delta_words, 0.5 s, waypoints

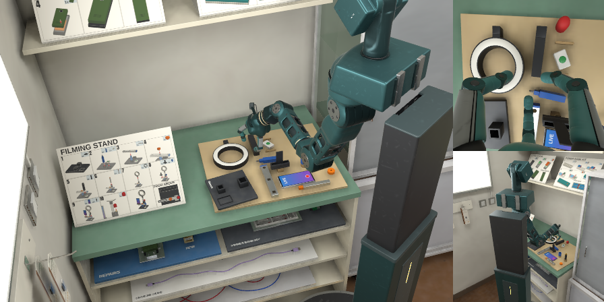R 21 1276 1598, -18 94 29, 95 24 -21, 54, tips 0 -40 152, 29 17 152, -29 16 152. Base. Camera 1375, -4 64 77, 100 7 0

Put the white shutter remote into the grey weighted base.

R right 39 down 7 away 55 tipnear 6 cw 22 tipleft 6 close 4t500507500i500500500m500500500 B500500500
